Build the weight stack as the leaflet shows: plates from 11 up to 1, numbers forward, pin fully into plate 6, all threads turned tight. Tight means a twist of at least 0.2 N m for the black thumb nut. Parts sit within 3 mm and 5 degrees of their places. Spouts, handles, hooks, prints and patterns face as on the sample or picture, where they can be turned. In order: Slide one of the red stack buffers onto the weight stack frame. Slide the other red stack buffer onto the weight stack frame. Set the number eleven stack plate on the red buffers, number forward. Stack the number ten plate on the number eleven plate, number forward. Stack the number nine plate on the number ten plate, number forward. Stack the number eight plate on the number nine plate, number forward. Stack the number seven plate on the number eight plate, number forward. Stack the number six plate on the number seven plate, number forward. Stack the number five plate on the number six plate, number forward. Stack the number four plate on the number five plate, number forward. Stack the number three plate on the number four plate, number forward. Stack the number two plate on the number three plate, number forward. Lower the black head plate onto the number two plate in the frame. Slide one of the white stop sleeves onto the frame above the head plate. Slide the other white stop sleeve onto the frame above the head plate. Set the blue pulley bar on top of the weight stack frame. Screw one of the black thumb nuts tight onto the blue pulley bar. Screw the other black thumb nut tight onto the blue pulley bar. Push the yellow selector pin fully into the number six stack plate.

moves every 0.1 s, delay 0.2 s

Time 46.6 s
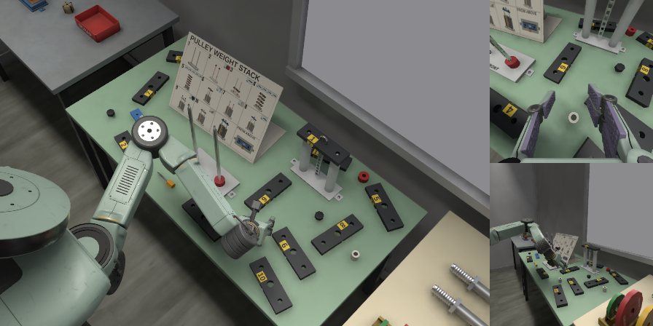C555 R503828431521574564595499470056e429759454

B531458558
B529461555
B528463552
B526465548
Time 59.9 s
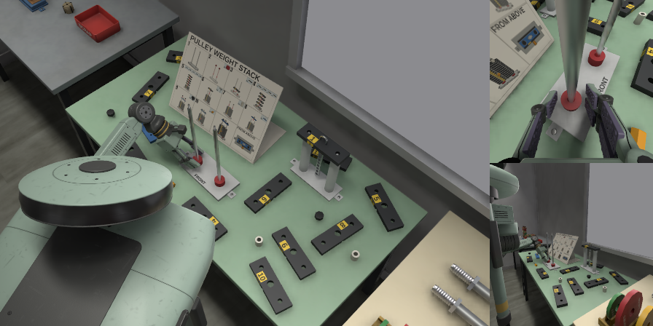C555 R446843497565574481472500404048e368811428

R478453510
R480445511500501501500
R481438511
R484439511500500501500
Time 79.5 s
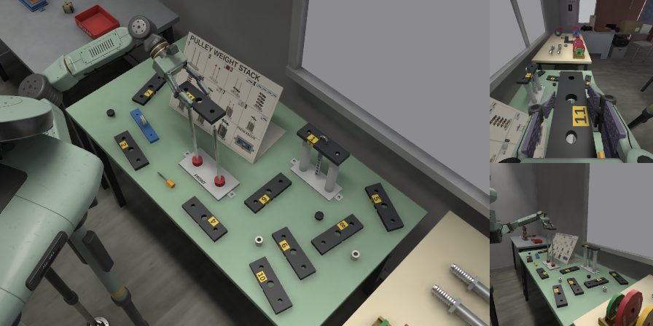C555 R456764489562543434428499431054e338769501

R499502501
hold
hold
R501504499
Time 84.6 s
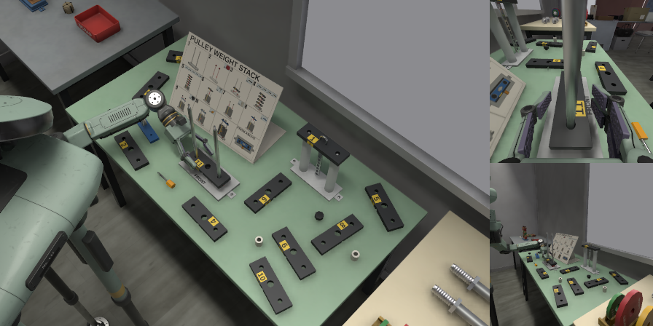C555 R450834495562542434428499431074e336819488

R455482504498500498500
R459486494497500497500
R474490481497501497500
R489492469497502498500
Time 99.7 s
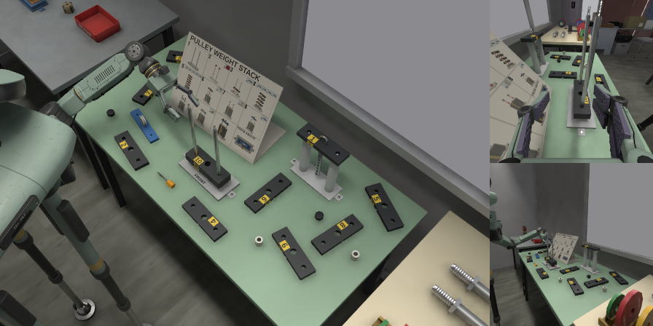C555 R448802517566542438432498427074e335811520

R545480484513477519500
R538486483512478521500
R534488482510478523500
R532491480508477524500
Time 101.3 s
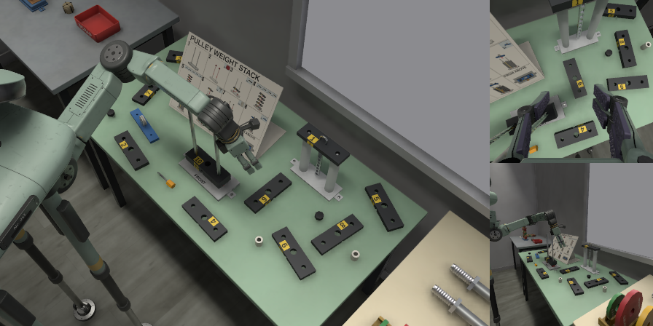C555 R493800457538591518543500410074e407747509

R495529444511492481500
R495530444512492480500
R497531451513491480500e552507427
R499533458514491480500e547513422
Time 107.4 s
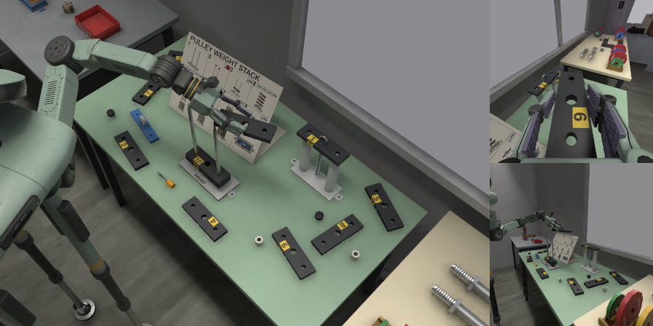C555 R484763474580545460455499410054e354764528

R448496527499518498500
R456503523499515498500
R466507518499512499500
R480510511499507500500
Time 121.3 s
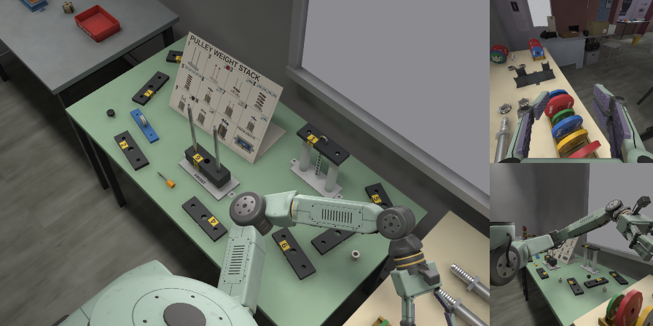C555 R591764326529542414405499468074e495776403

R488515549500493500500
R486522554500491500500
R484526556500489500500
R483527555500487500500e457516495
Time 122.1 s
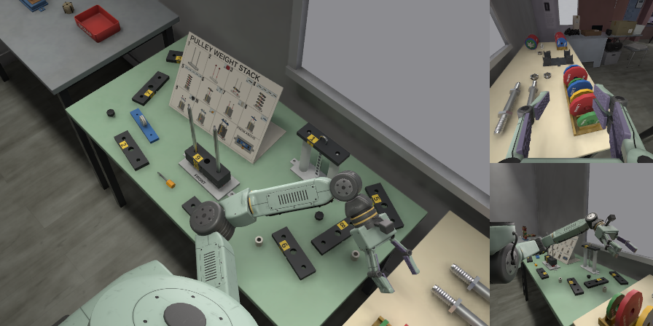C555 R579778365553542426419499441074e462791400

R477531548501472501500
R478534548500469501500
R481536546500468501500
R484537542501468501500
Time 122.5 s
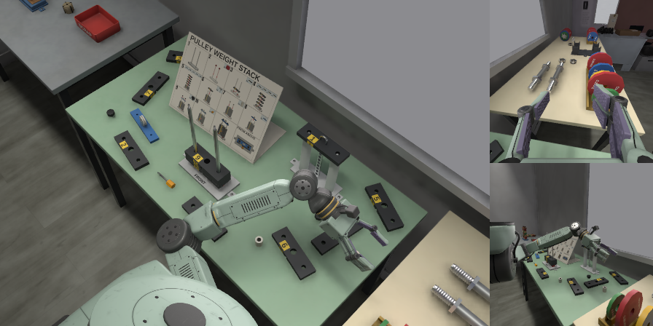C555 R570791386577542451447499415074e439799389

R487538538501468501500e463495472
R489539537500468500500e469487477
R492535531500472500500e479476487
R495531525500477501500e488473496
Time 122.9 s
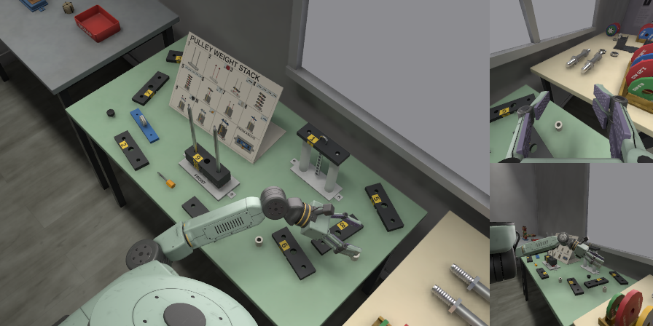C555 R563807404590542491491499400074e423799377

R496529521500479501500e496499496
R496531521500478500500e503543488
R497534524501476500500e513573481
R497535524501477500500
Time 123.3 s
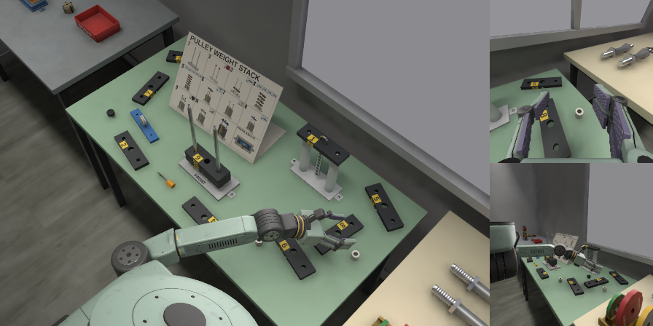C555 R561820414588542521524498403074e421800374

R497534520500480500500
R498529513500486501500
R499522507500492501500
R499513504500496501500
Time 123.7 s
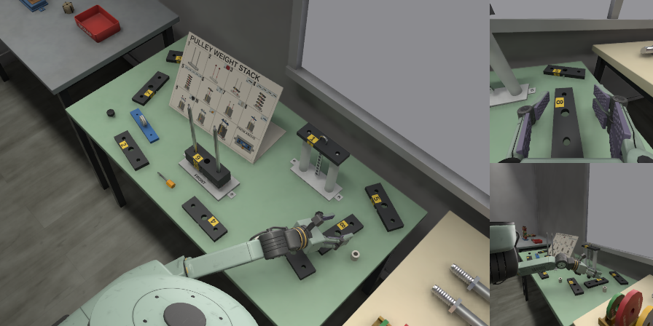C555 R560834422578542546552498414074e428827365

R499506501
hold
hold
R501501501
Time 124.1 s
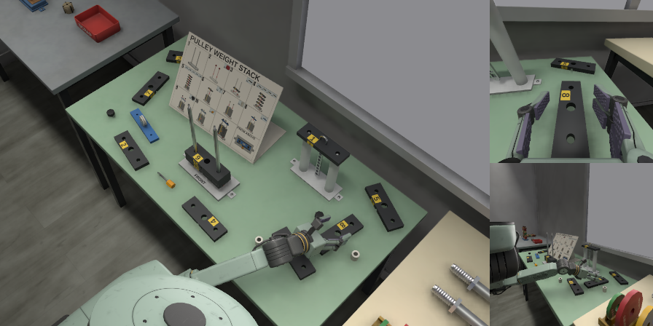C555 R559839424575542550556499417074e430830362

R503509502
R504517504e503504499
R505521504
R505519504
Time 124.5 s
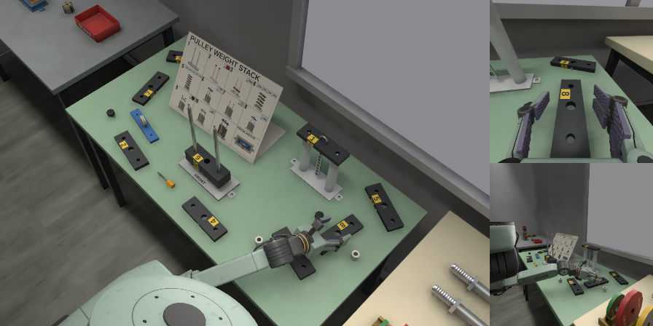C555 R560842425575542550556499417074e431831362

R503513502
R501506501
hold
hold
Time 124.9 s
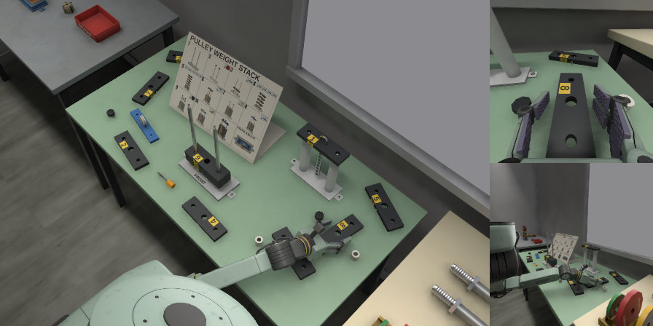C555 R562848426575542550556499417074e432834361

R500500500500500500460
R500500500500500500460
R500500500500500500460
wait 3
R499500500500500500460
R499500500500500500460
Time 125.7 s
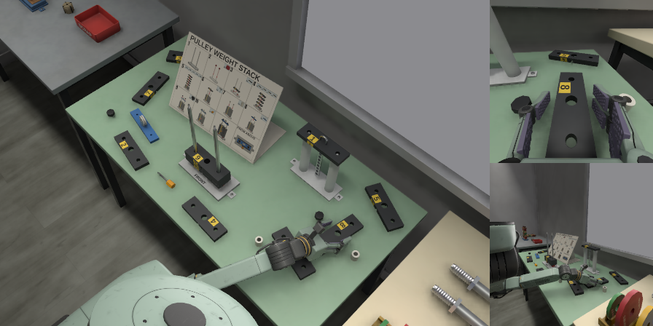C555 R562848426575542550556499417066e432834361

R500500500500500500460
R500500500500500500490
R500500500500500500490
R500500500500500500490
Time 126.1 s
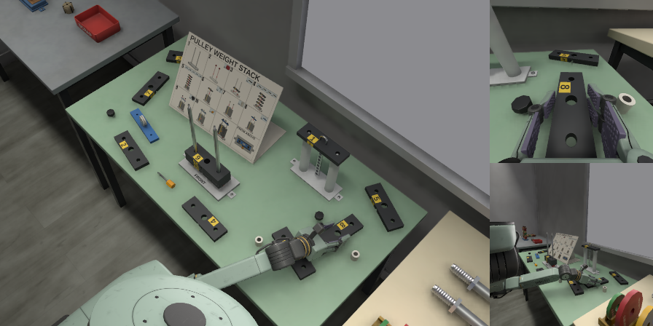C555 R561848426575542550556499417054e432834361

hold
hold
hold
hold
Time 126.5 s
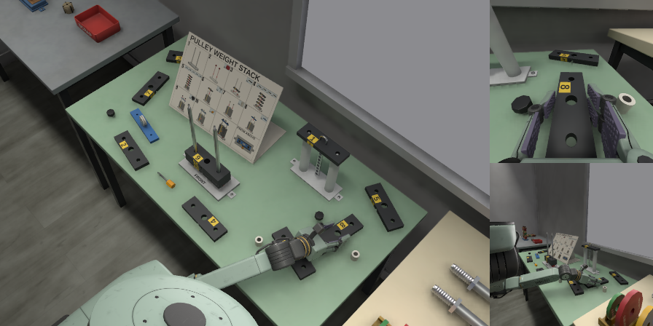C555 R561848426575542550556499417054e432834361

R500490500
R500479500
R496464503
R488455507501499499500e491479512
R478451515501497499500e485473510
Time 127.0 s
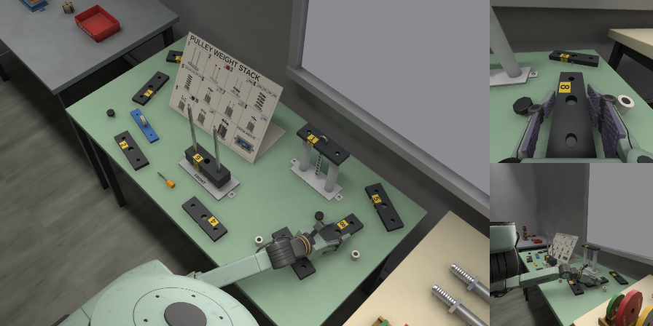C555 R561844426575544550556499417054e431831364

R470450522501495499500e481469507
R464451527501493499500e479468504
R461452528501492499500e479469501
R460455527501491499500e482474498
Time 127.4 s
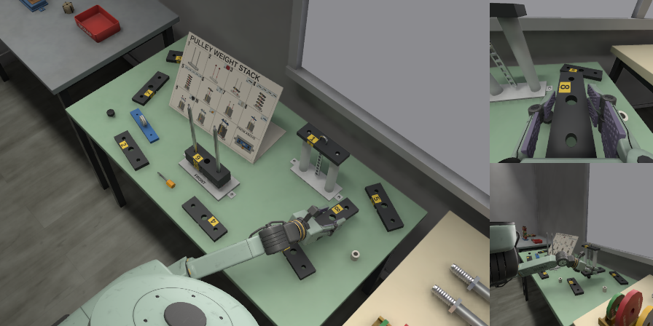C555 R552825433572544553560499420054e424818368

R459455527502488499500e485477497
R459455525502485499500e489480498
R459454524501482499500e492481501
R459454523501479499500e496480505
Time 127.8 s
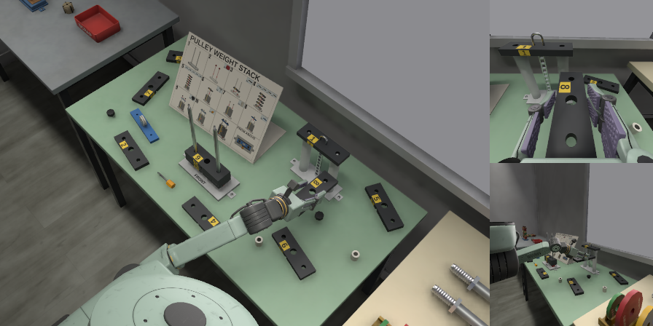C555 R535807444563543564571499430054e418807368

R458454522501475499500e500478510
R457454520501472499500e503473514
R457454519501470500500e506467518
R457455519502469500500e510463520
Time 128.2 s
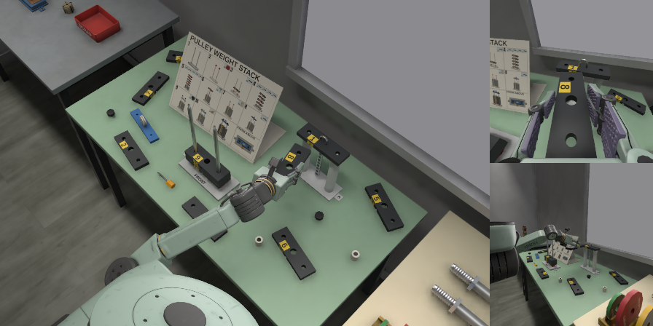C555 R518789453540543581590499456054e417796372

R456458519502468500500e511463519
R453461521502468500500
R452464522501468500500e511453512
R450470525501468500500e507437503
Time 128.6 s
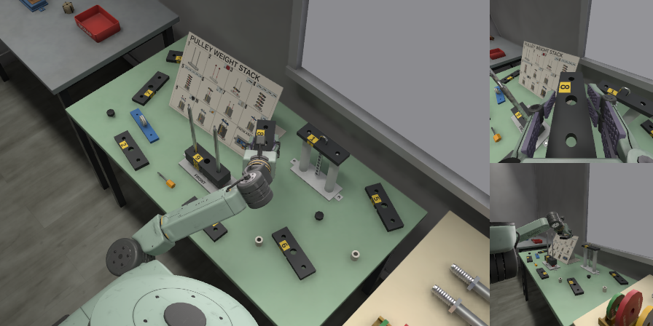C555 R499772461501543590600499500054e422781380

R448475528501468500500e509427497
R446484531501469500500e514437497
R448492532502472501500e518461503
R458502527502479501500e516489509
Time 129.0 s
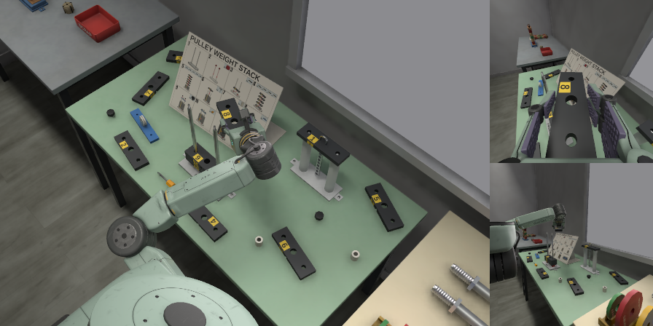C555 R479761472461544581590499543054e427755381

R468508521501484501500e513500510
R481511512501490501500e508501506
R490510505501495501500e504498502
R496505501501498501500e501498500
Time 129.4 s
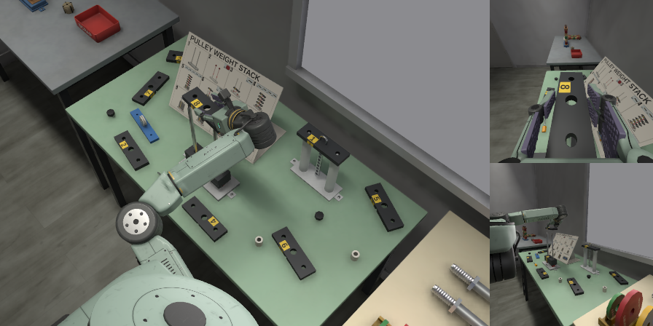C555 R463763483440543567574499567054e432752384

Re500499500
hold
R501498499
hold
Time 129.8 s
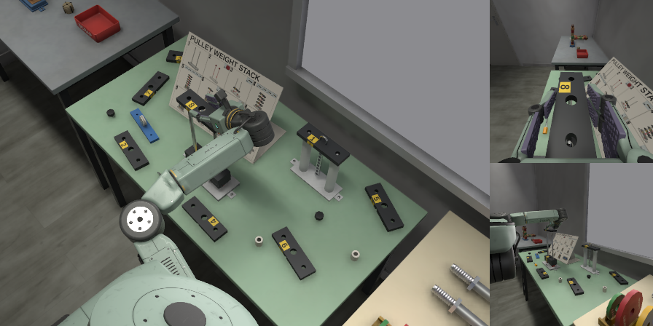C555 R462766484438543566573499569054e433752384

hold
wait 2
R499497499
R499496499
hold
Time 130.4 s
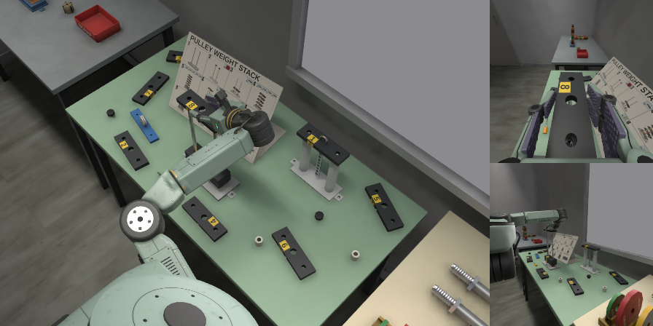C555 R462766484438543566573499569054e433752384

hold
hold
R499504499
R498510500
R498514500
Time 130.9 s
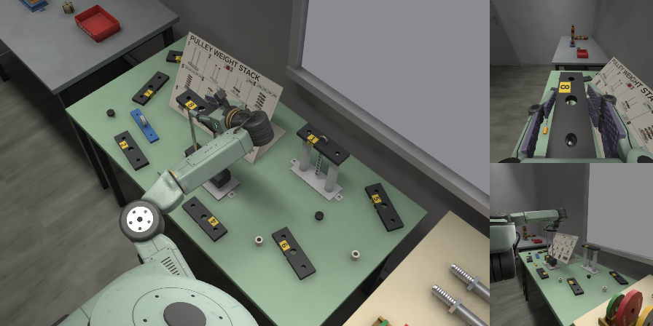C555 R462766484438543566573499569054e432752384

R499513500
R500513499e498504500
R500514499e499497498
R501521499e500494498
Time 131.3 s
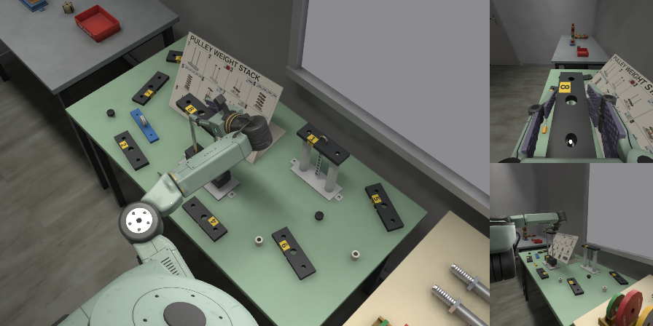C555 R461773484438542566573499569054e431755384

R500530499e498505500
R500539499e497515502
R500545499e500511503
R501546499e502506503
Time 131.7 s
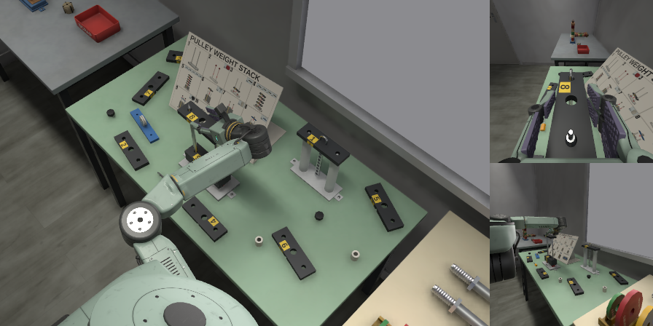C555 R461784484438542566573499569054e431758384

R500546498e501513504
R500547498e501520505
R501545499
R501543499e503518505
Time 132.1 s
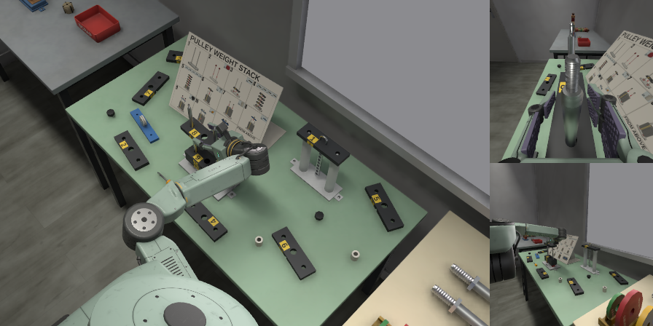C555 R461804484438542566573499569054e431763386

R501538499e507508506
R500528499e507502505
R501519499
R500511499
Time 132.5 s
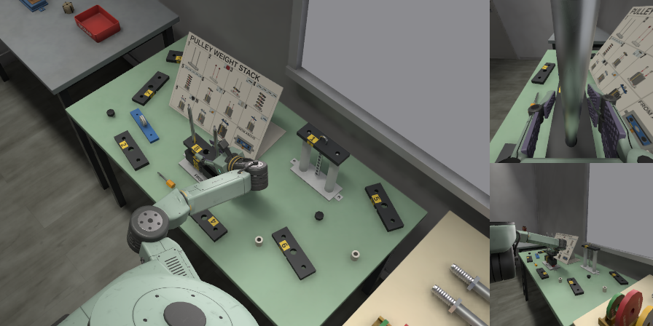C555 R461823484438542566573499569054e434769389

R500507499
hold
hold
R500501499500500500513
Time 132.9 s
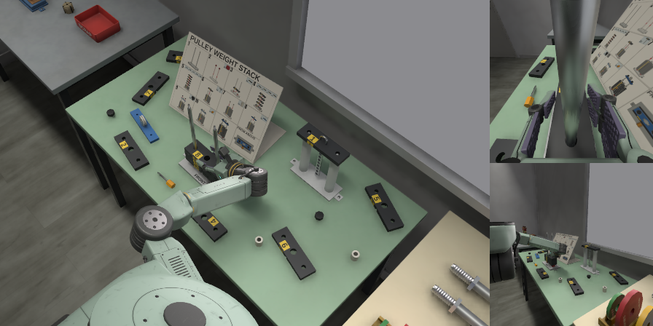C555 R461828484438542566572499569054e434771389

hold
hold
hold
R501500499
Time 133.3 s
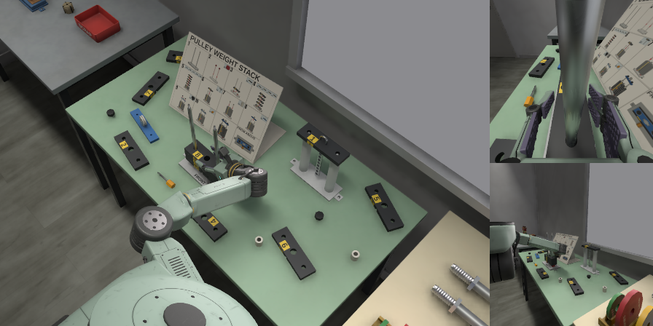C555 R461828484438542566572498569066e434771389

R506493493
R513486487500500500507
R518480481e503483500
R520478476499500499500e506473500
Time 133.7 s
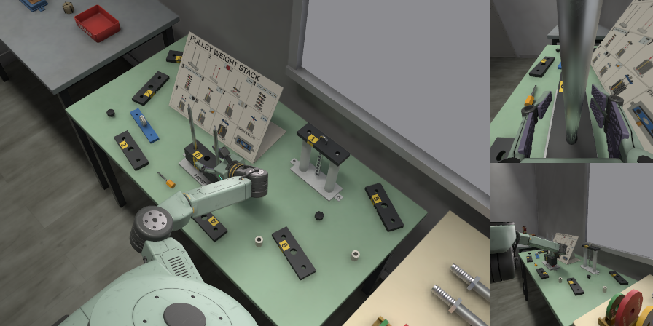C555 R462826482438542566573499569067e434769389

R522478466496500497500e502470496
R522479455494500495500
R516483451493499494500
R507487454494499495500
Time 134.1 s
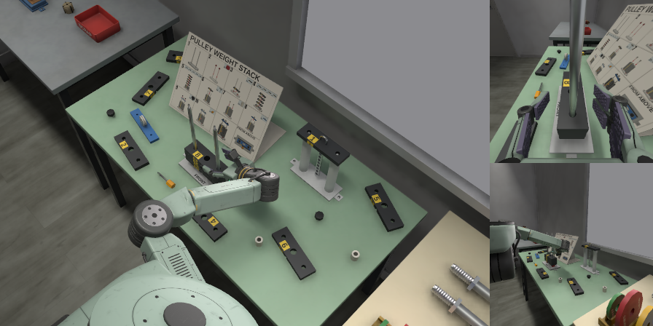C555 R471817470440546565573499568074e434759387

R491491465498499498500
R474496478502499502500
R457502494507499507500
R448507506509500510500
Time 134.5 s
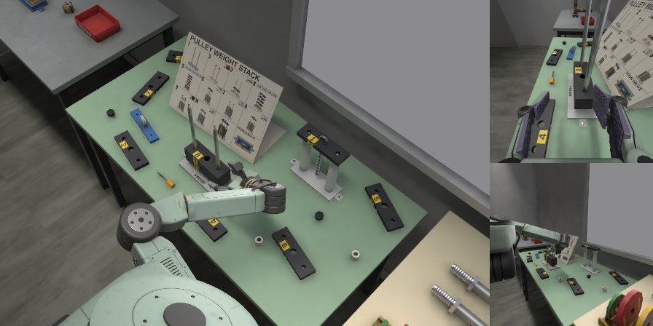C555 R472812453442552563573498569074e426755380

R455513513506500507500
R467517516
R482517515499500499500
R491514511498500497500
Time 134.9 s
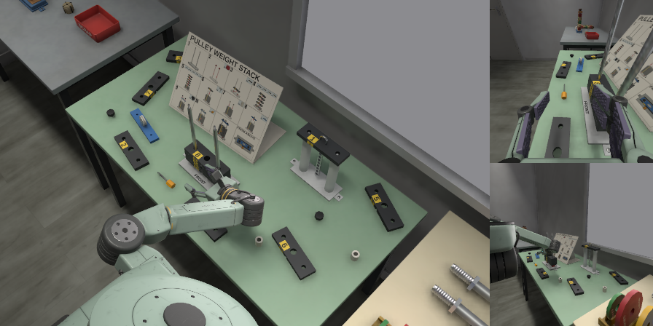C555 R453816456437540567573499569074e419756374

R497508505
hold
R501500500
hold
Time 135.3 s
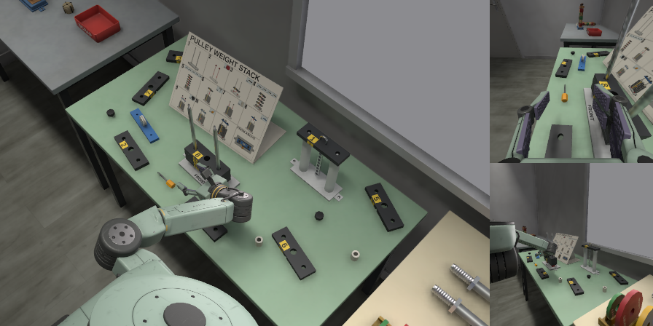C555 R449821459438542566573499569074e418758373

hold
hold
R500500501
R500501501
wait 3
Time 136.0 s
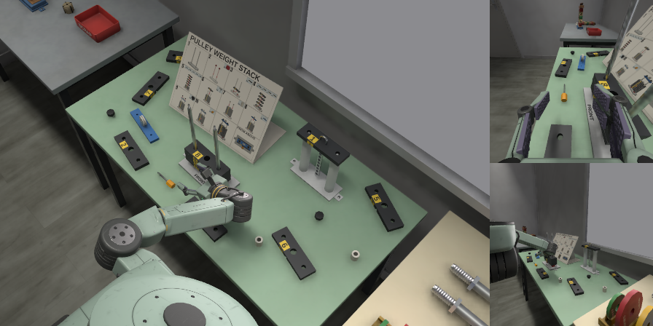C555 R450821460438542566573499569074e419758374

B501501501
B502505504
B504510508
B506515512
B509520516
B511525519
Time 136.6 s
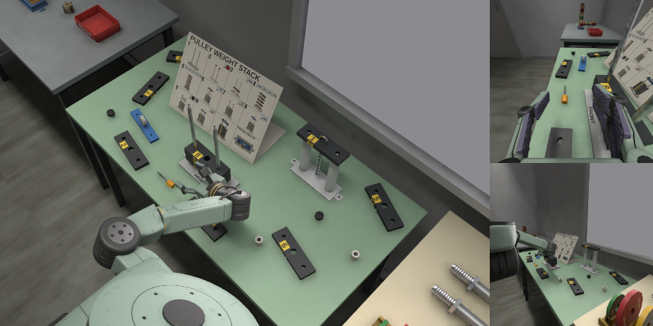C555 R446821462437542565572499570074e415758377

B513529522
B514533526
B515536529
B516540532
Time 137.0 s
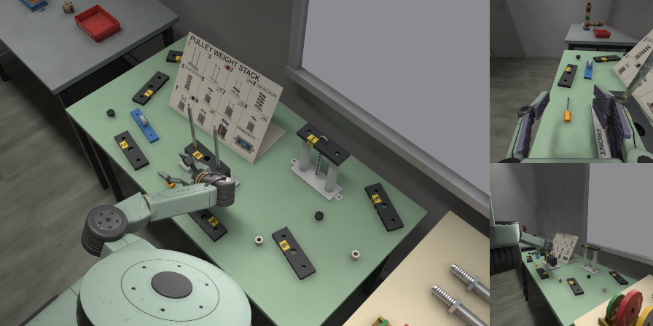C555 R431821473434542562567499574074e404758387

B518542533
B519544535
B519545535
B518545535
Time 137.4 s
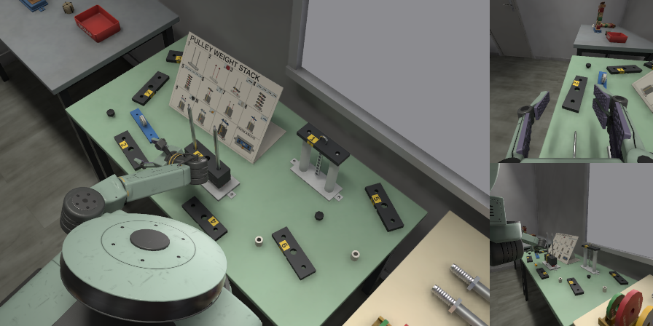C555 R406821488428542555560498580074e387758400

B519546536
B518544535
B518543534
B517540532
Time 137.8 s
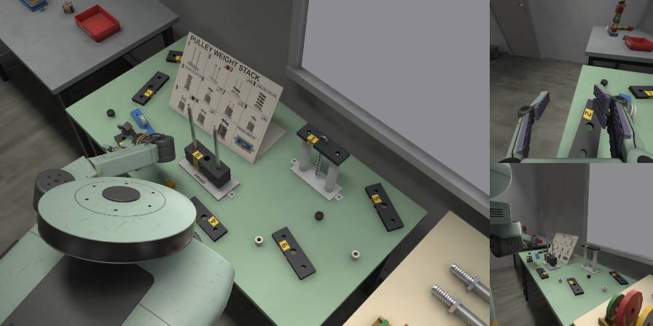C555 R376821503423542547552499586074e366758413

B516539531
B515535528
B513532525
B512527521
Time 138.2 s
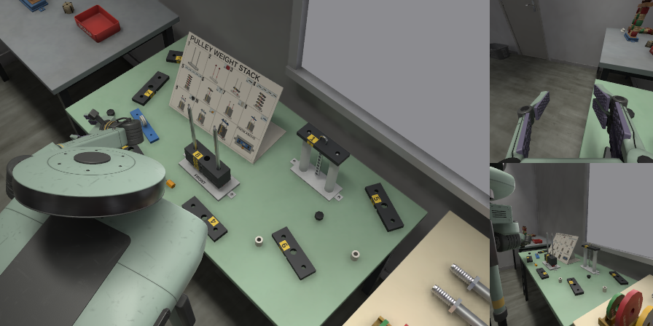C555 R348821512419543540543499590074e348758422

B510522517
R501499500 B508518514
B505513511
B503508507
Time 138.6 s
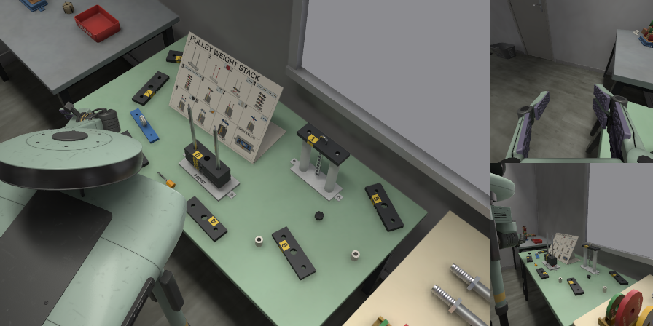C555 R330821518417542535538499592074e337758427

hold
hold
hold
hold
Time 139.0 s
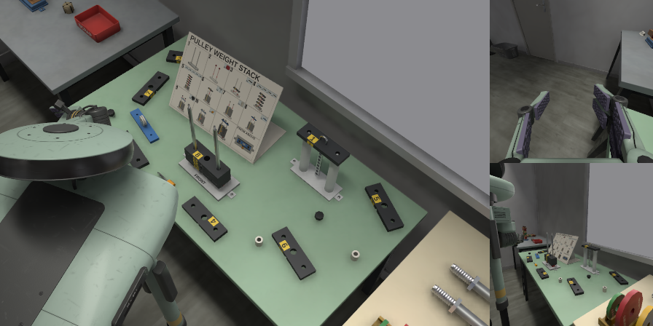C555 R325821519416542534536499593074e334758427

hold
R501492504500502499500
R503484511499505497500
R507482525496512493500
